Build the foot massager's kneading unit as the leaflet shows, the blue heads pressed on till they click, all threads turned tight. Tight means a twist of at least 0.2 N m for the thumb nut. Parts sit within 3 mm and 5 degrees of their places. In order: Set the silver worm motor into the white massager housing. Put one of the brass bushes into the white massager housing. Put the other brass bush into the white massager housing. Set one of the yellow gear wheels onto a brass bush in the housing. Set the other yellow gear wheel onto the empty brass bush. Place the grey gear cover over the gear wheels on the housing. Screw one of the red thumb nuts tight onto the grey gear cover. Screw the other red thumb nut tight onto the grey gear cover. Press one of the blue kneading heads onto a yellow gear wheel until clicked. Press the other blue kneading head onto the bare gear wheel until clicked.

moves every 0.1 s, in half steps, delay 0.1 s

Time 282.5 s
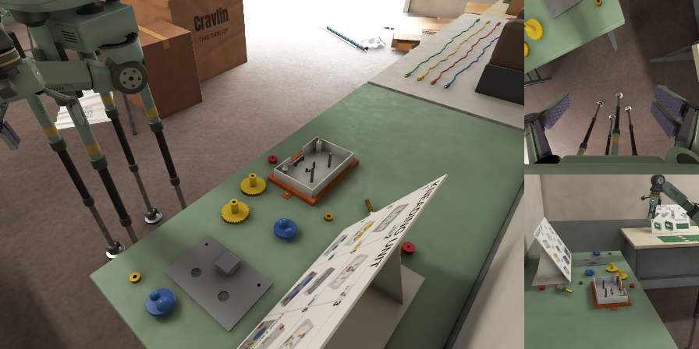C541 R383596396514599494410511458120e318588447

hold
B504501497
B515503488
B531505476
B546507465
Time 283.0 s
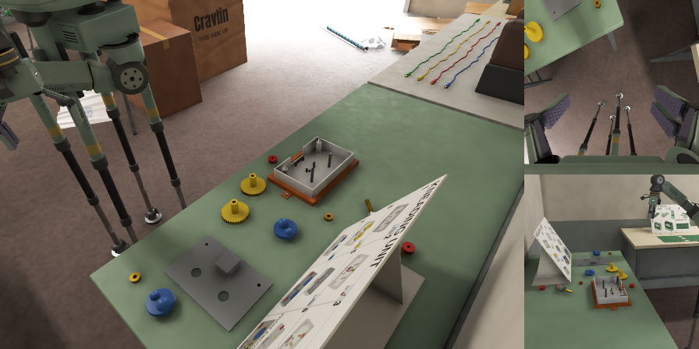C541 R384596394515599494409511460120e319588447

B555508458
B559508454
B558508454
B553507458
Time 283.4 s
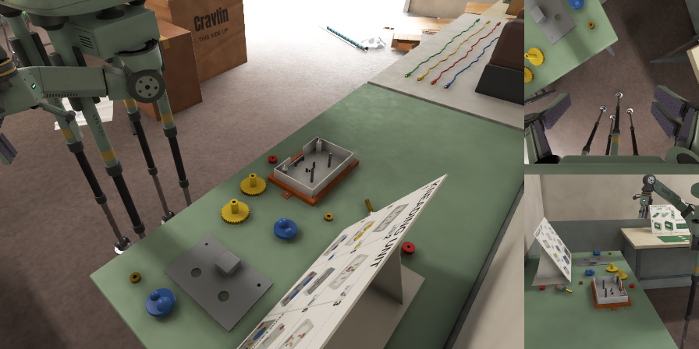C541 R389596381513599493405511471120e330588442

B544507465
B530505476
B514502489
hold
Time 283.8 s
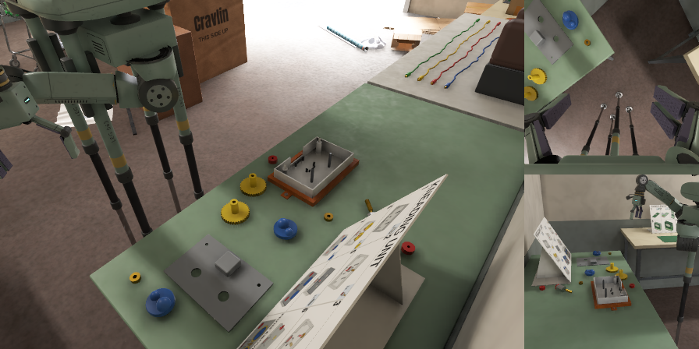C541 R391596371513599492403511480120e339588436

hold
hold
hold
hold
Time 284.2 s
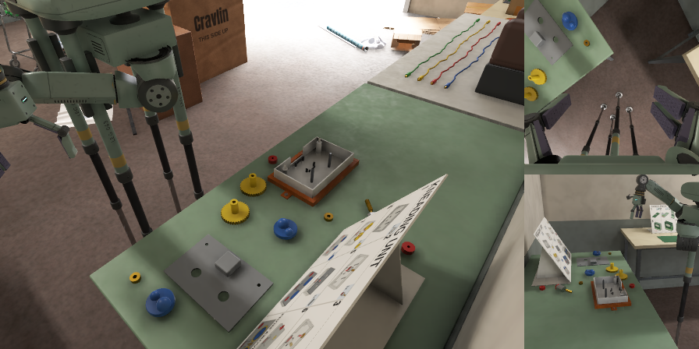C541 R390596371513599491403511480120e339588436

hold
R520502501499510496460e500484510
R543506503499524494460e501468518
R570512504498538490460e504466513
R586514505498546488460e509472503
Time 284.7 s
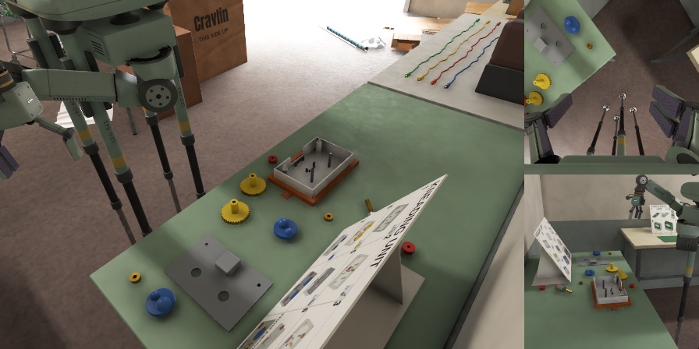C541 R395597371514599490402513488114e339585437

R602516505499554484460e513476492
R610518503499558482460
R612518505501560482462
R612520505501560482500
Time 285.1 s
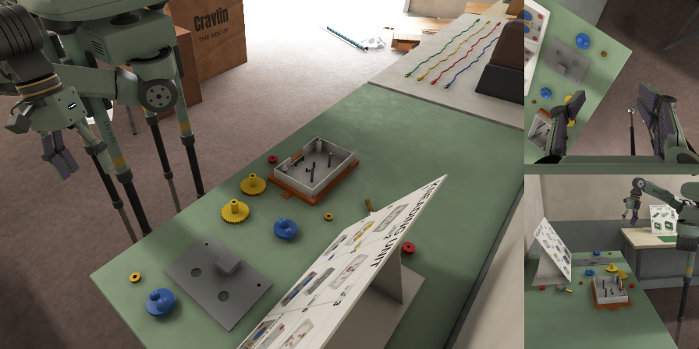C541 R414600372518597483405522523079e342579436

R613520507501560482500e531482458
R612520505501558482500e538500437
R614520504501558482500e547508423
R614520504503558481500e558502423
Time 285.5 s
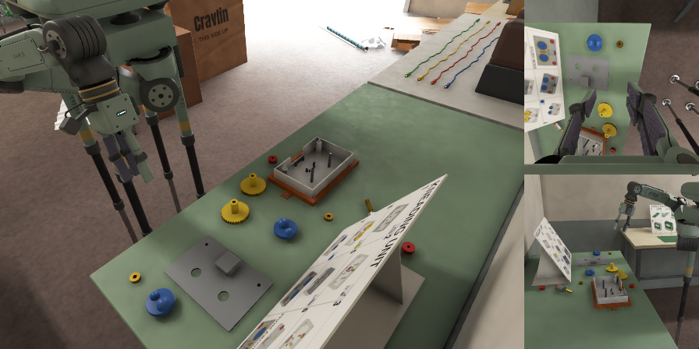C541 R437604373521595475427532560050e348575427

R613520507503560481500e569508417
R611522505505560481500e580514413
R608522503505558481500e586504424
R612522505505558483500e599498428
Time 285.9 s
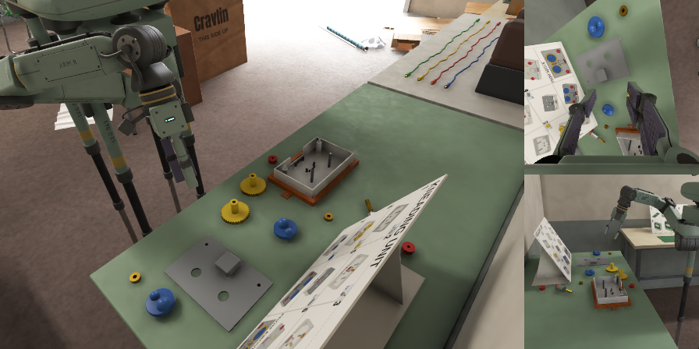C541 R458608374521593469457537582050e362576410

R613522507505558483500e609508428
R609524505507556483500e613514436
R609526505507556483500
R609524505507558484500
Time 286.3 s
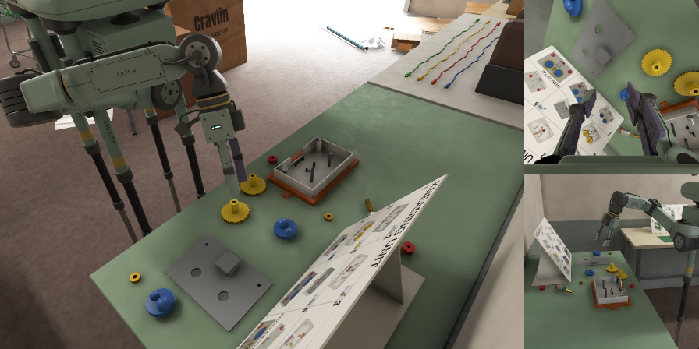C541 R484613375518592465504535594050e385577395

R609524505507558484500e622510467
R609526505509558484500e625524470
R609528505509556484500e621516483
R611526505507558484500e621504497
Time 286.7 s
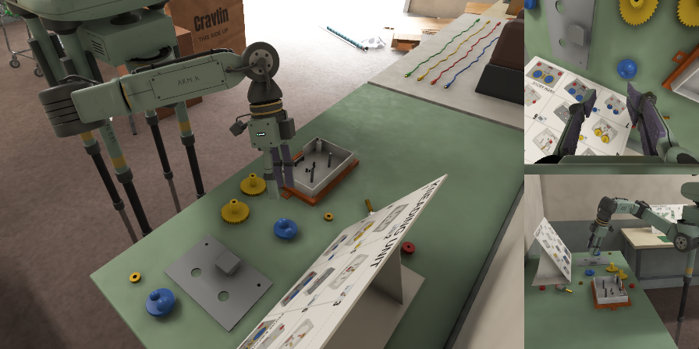C541 R504618376514592464540528587050e410578388

R609526505510558486500e619508506
R609528505510558486500e616516512
R607530506512556486500e617516520
R607530506512558486500
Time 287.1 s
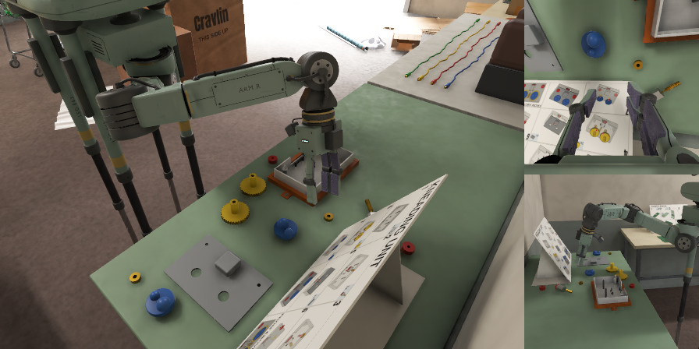C541 R526624377508594466574517565050e436580389

R609532505512558488500
R605532506512556488500e614520547
R594534506514550489500e598520550
R573534501515540491500
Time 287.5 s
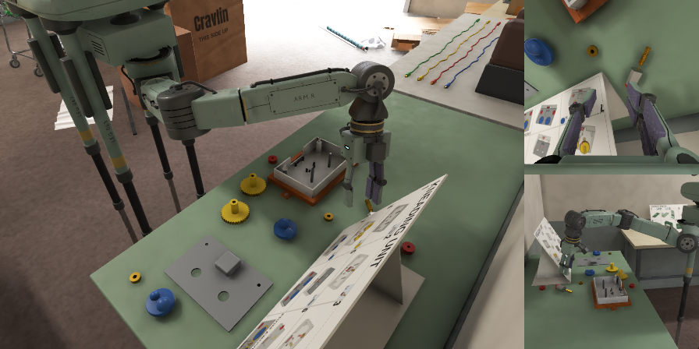C541 R552631379502596473596505526050e461585397

R547536500515526495500
R520532499512512498500
R506518499508504499500
hold
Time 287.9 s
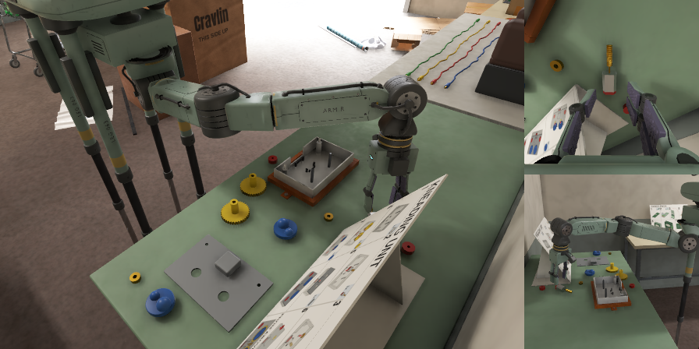C541 R562638380500599483600501506050e474590404

hold
hold
hold
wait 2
R496510499
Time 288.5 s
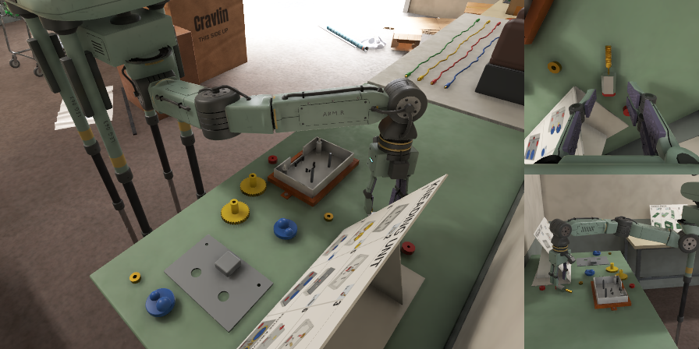C541 R562639379500599484600500505050e474591404

R489522498
R489534496
R493538495
R498534498
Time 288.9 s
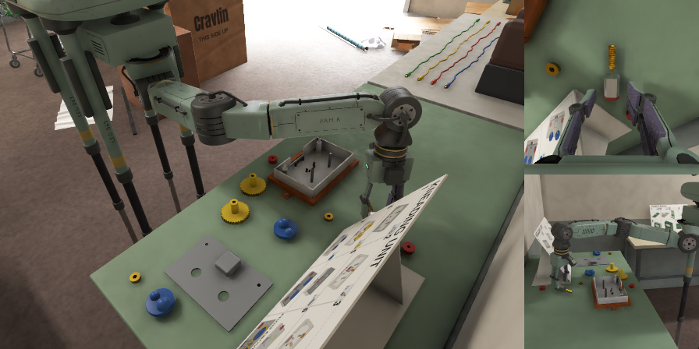C541 R561643379500599484600500505050e472593402

R500522498
hold
R500504498
hold
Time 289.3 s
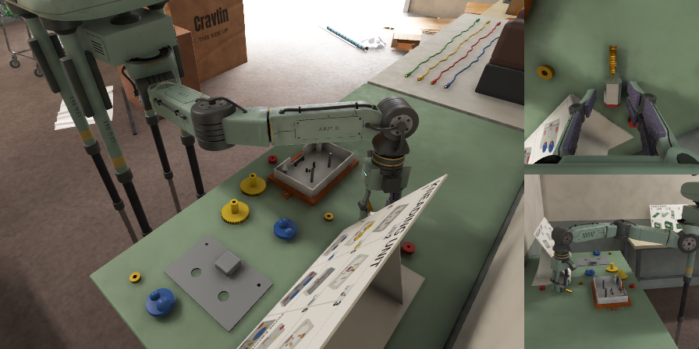C541 R561648379500599484600501505050e471595401

hold
R500500500500500498468
hold
R500498500500500500500
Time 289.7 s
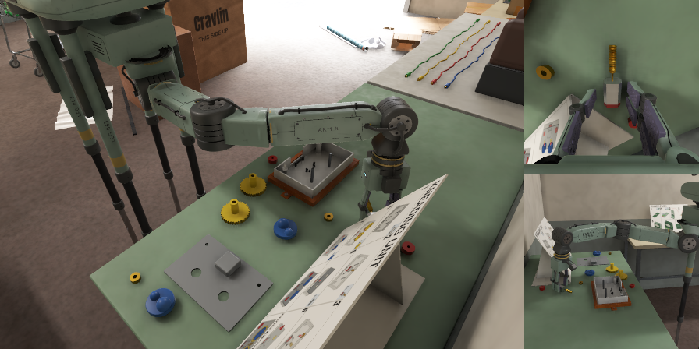C541 R561648378501599484600500505048e471596401

hold
hold
hold
hold
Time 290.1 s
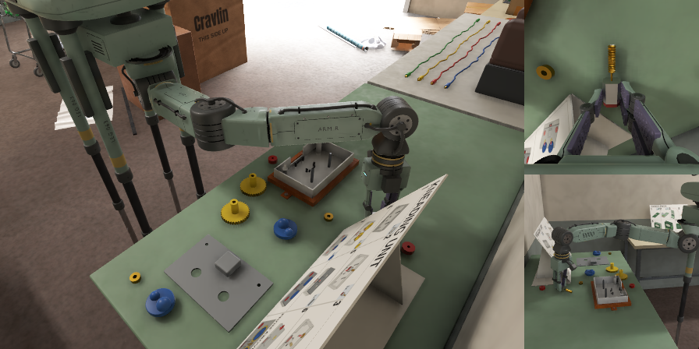C541 R561648379501599484600500506028e471595401

hold
hold
hold
R500498500
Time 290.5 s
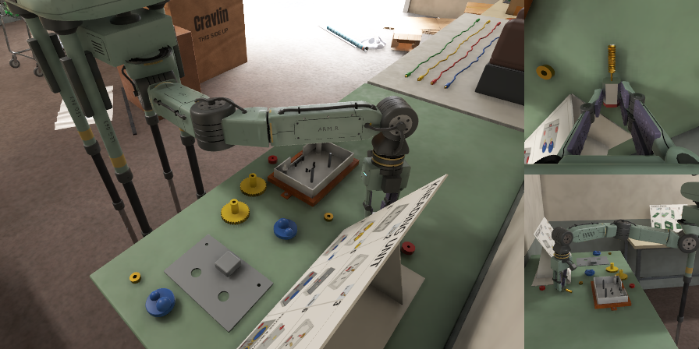C541 R561648379501599484600500506027e471595401

R498484502500498500500e500484502
R497466505498490500500
R492454512494472499500
R488454522491454497500
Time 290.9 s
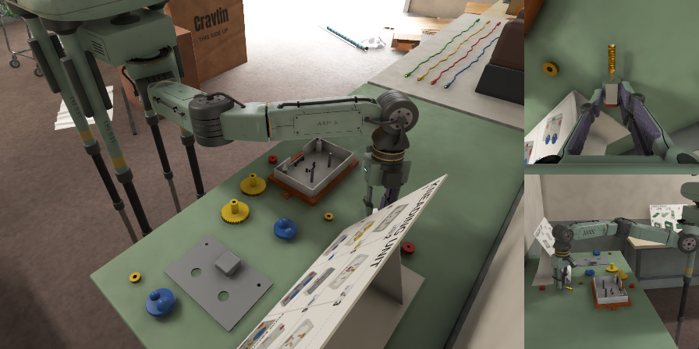C541 R560643379502599483599500511027e471593401

R483464529489442498500
R481476532489436496500e444484471
R481484532491432493500e438486470
R481486532493432493500
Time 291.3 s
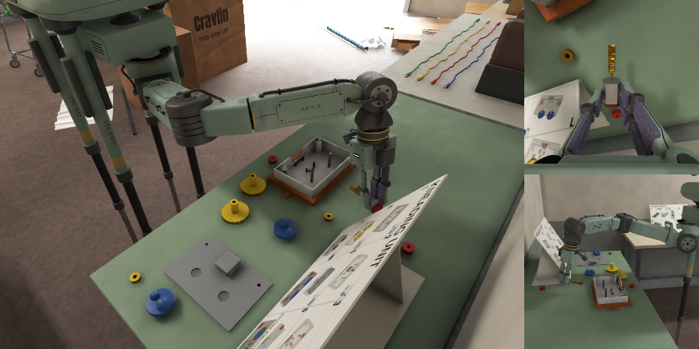C541 R557637385513597478586500550027e461589396

R482486534493430493500
R482488534493432493500
R480490536495432495500e452510480
R480490536499430494500e454514482
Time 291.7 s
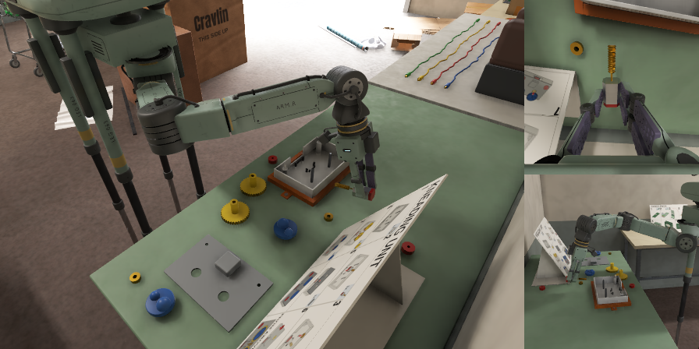C541 R553634392528594483552500586027e449589390

R482490534499432496500e461518485
R480490534499432496500e467524485
R480490536500430498500e474528488
R480490536502430498500e482530491
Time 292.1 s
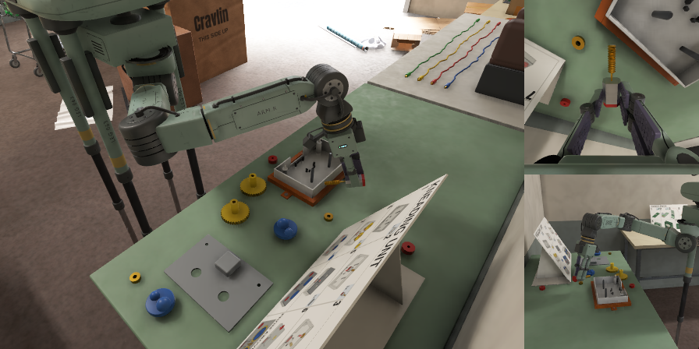C541 R549633399535593496511500599027e440593387

R480492536502430500500e495526495
R480492534500432500500e502518498
R478494536498430500500e506518499
R478492536498430500500e516520501
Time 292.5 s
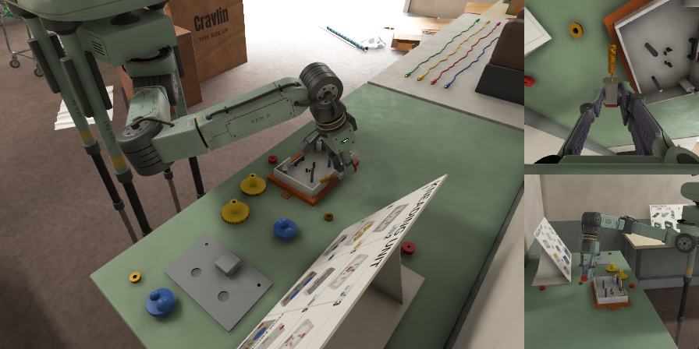C541 R545631406534593514463500593027e438598385

R478494534500432502500e519514503
R478494534498430502500e525506506
R478494534498432502500e528502507
R478494534496432503500
